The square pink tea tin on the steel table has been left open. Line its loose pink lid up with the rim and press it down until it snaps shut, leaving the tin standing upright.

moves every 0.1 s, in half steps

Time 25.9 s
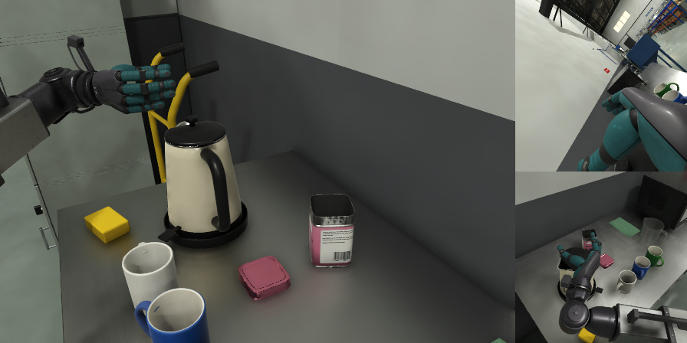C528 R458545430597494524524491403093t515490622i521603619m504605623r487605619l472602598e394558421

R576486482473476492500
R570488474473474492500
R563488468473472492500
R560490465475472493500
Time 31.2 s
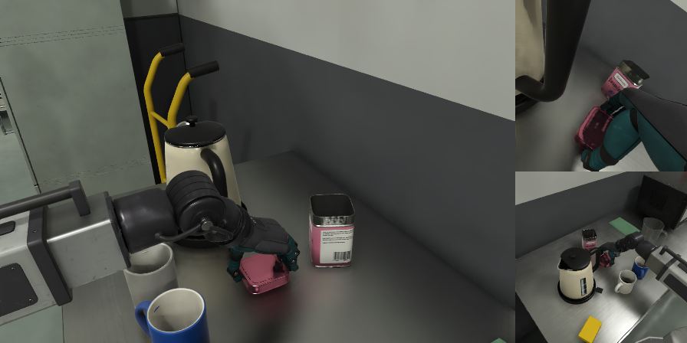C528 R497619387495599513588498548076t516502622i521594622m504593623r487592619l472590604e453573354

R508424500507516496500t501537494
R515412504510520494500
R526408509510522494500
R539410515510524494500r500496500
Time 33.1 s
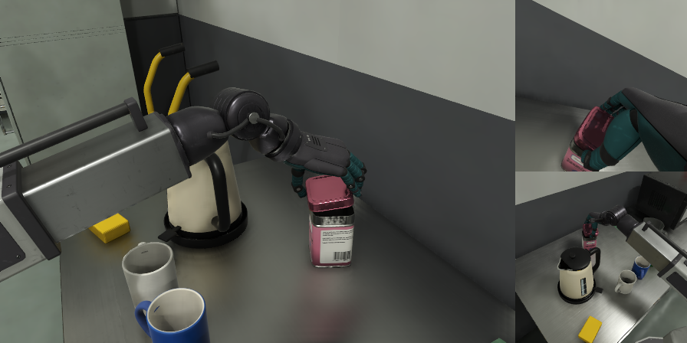C528 R528590401516595528598483503076t515502623i521593622m504592623r487592619l472589604e470553371

hold
hold
Rt499538494i500481502r501494501
hold
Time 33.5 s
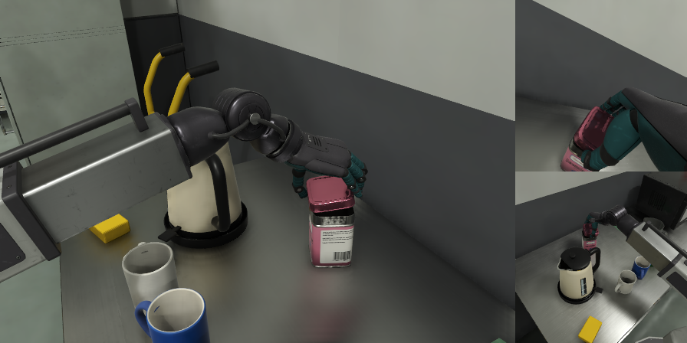C528 R528590401516595528598483503076t515502623i521593622m504592623r488592619l472589604e471553371

R501502498
R501510496504498501500t501538494i499482502r500495500
R501516496
R501518496502498501500
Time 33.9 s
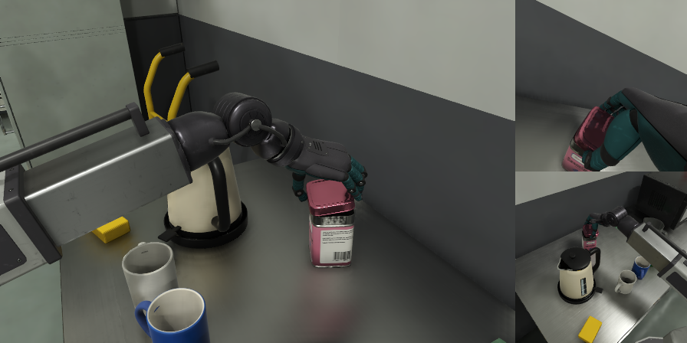C528 R528592401515594530598483503076t514502623i522593622m504593623r488592619l472589604e471555370

R502514499
R506508502
R507504504t502537494r500493501
R509502505499500502500
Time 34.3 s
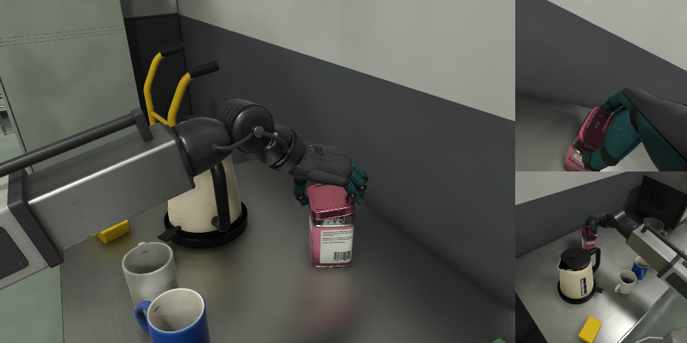C528 R528594402515594530598483504076t514502623i522593622m504593623r488592619l472589604e472557371

R509504505496500505500
R511504505491500510500t502537494r501495500
R510506507486500513500
R509508507483500516500
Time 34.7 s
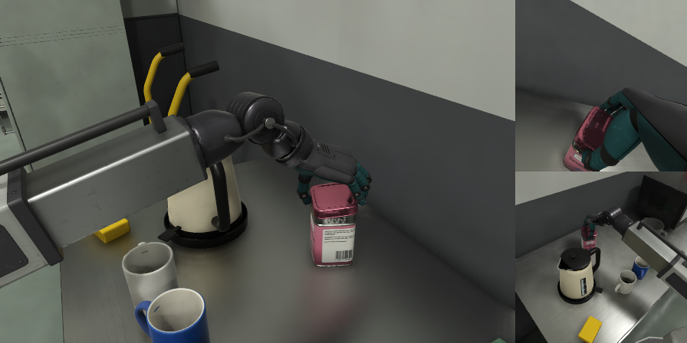C528 R530595403510596525599488504076t514502623i522593622m504593623r488592620l472589604e476555375

R505510504485500517500
R502510499490500512500
R501508496494500507500t503537494i498482502r500494501
hold
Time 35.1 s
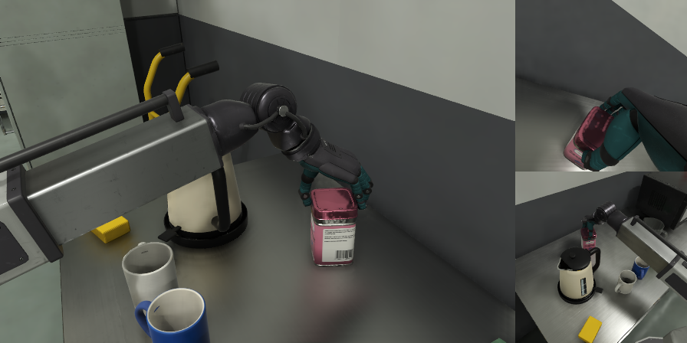C528 R530598403501599516600499505076t515502623i522593622m504593623r488592619l472589604e481553379

hold
hold
R501506498
R501512498
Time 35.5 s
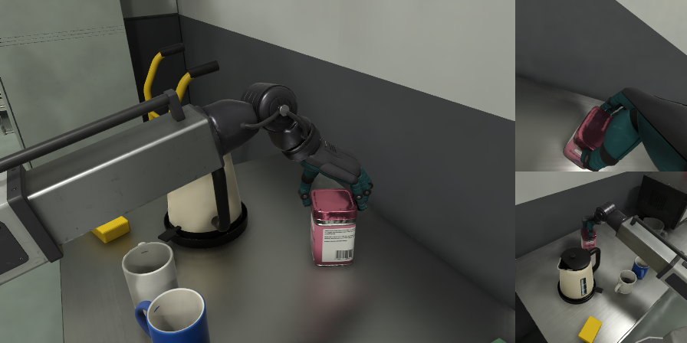C528 R530598403500599516600499505076t516502623i521593622m504592623r487591620l472589604e481554379

R501516498
R501516496
R501520496t500538494r501496500
R501522498
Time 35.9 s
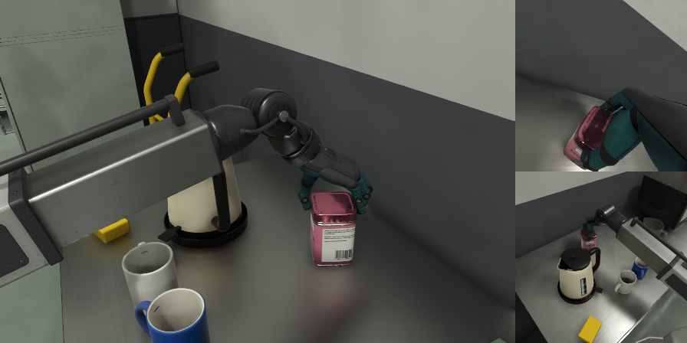C528 R530600403501599516600498505076t516502623i521594622m504592623r488591620l472589604e481555379

Rt501538494i499481502r500496500
hold
R501512498
R501504498
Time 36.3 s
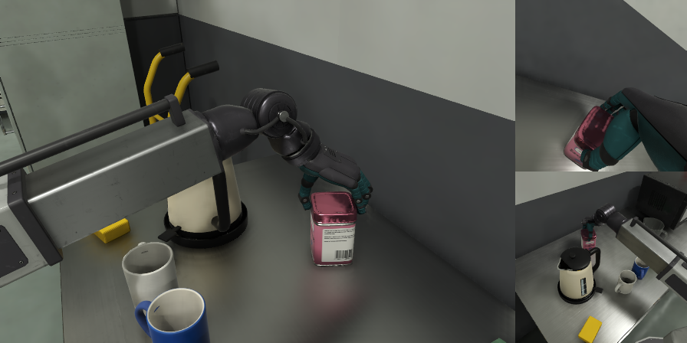C528 R530600403500599516600499505076t516502623i521594622m504592623r487592620l472589604e481555379

R501496498
R501486498
R501486498
hold
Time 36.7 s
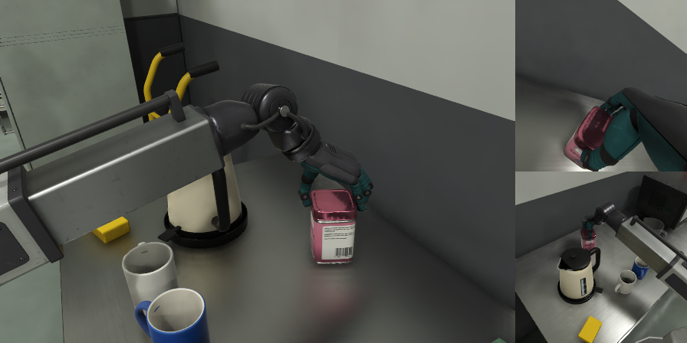C528 R530599404500599516600499505076t516502623i521594622m504592623r487592620l472589604e481553379

hold
R501496496
R501498496t501529497i500486502m500491500r500497500
R501504496t500510500i500495501m500497500r500499500
R501510498t500499500i500501500m500501500r500501500
